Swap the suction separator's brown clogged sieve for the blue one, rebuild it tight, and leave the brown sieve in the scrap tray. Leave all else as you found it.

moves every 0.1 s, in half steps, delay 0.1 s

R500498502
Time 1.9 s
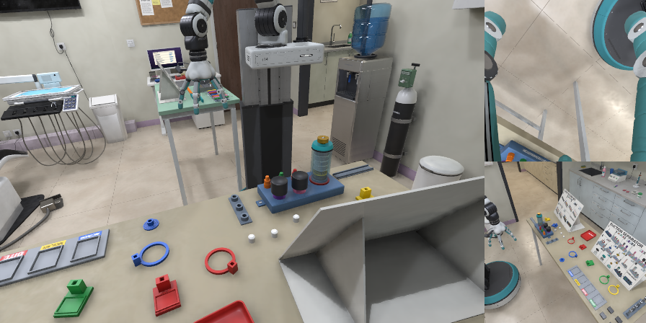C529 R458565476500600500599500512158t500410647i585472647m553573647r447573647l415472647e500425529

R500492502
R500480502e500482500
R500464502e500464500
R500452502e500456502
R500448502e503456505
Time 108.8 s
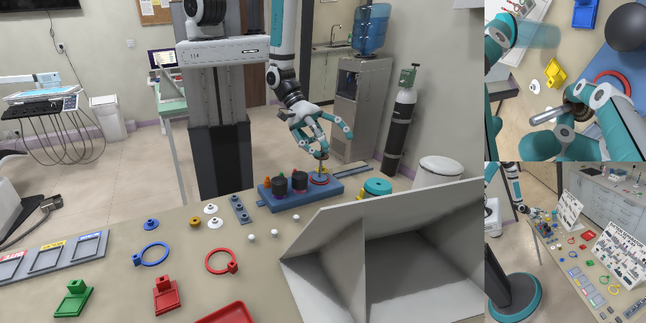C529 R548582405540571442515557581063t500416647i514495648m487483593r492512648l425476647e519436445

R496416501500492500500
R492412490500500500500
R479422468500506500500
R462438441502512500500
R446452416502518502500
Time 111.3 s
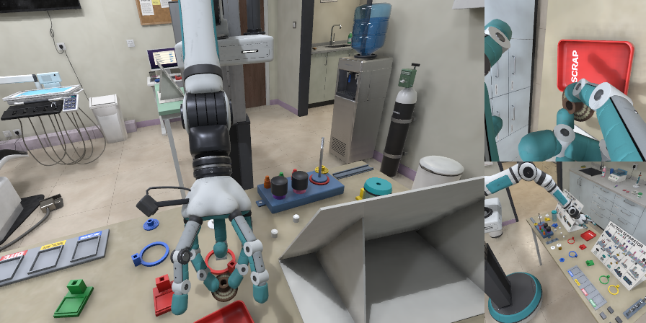C529 R485586306506579439552549570063t500416647i514495648m487483593r492512648l425476647e474460411

R499540504
hold
hold
hold
R502516479
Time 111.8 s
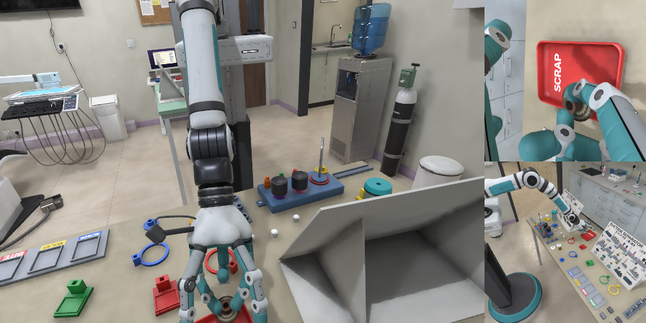C529 R485597306505579439552550569063t500416647i514495648m487483593r492512648l425476647e474468409

R503532456
R502538461
R500532480
R499530494
R498528500498500500500
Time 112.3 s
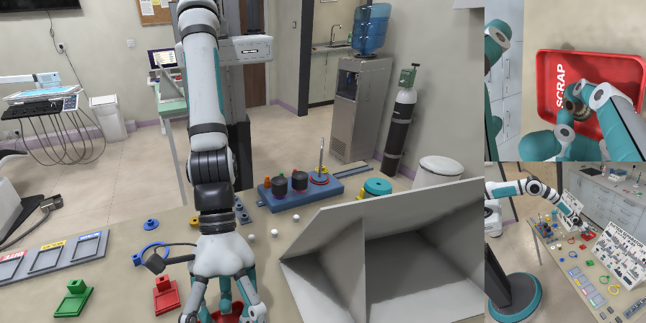C529 R485605298506579439552549569063t500416647i514495648m487483593r492512648l425476647e474481407

R498518502
hold
hold
hold
Ri504499500r498503500
hold
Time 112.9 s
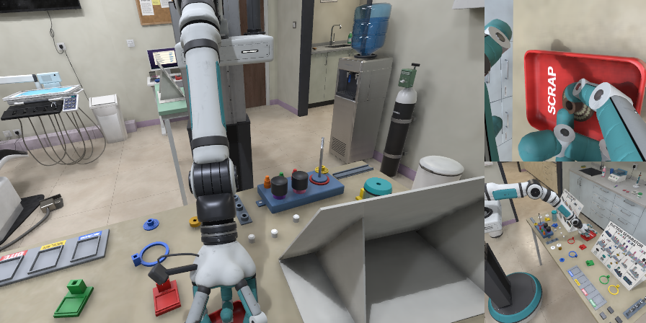C529 R485609298506579439552550569063t500416647i514495648m487483593r492512648l425476647e474486407

Ri504499500r498503500
Ri504499501r497503500
Ri503499500r497503500
Ri504499500r498503500
Ri504499500r498503500
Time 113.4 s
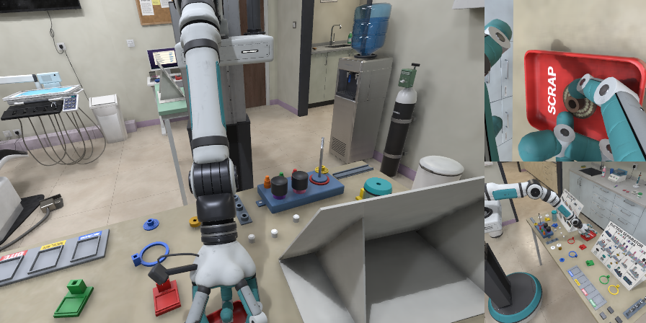C529 R485609298506579439552550569067t500416647i519493649m487483593r488515648l425476647e474486407

Ri502500499r499502499
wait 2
Ri500500499
hold
R498492502
R498464502
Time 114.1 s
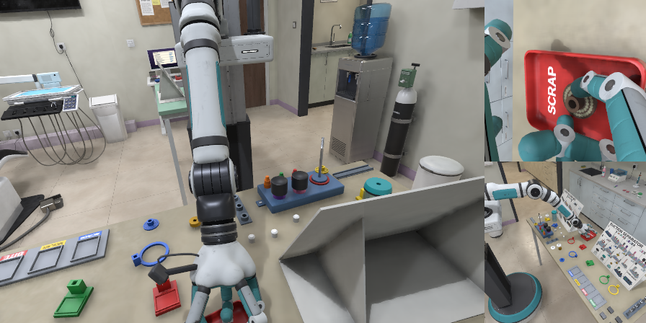C529 R485609298506579439552550569069t500416647i521493647m487483593r487518647l425476647e474486407

R495434505
R484430522
R471442543500504500500
R454458570500506498500
R440474591498508498500
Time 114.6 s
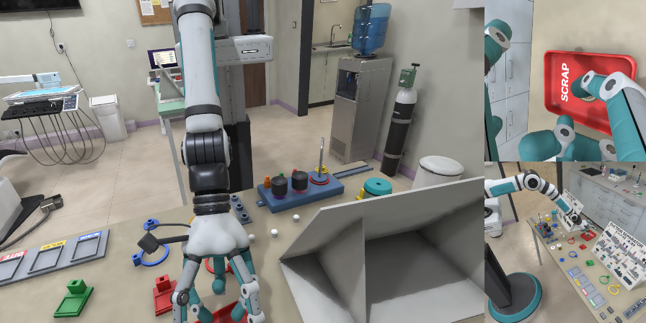C529 R482595302505578438553550568069t500416647i521493647m487483593r487518647l425476647e473469408

R432486601496508499500
R431494603494510501500
R431502603496512501500
R431506603496512501500
R430506602496512501500
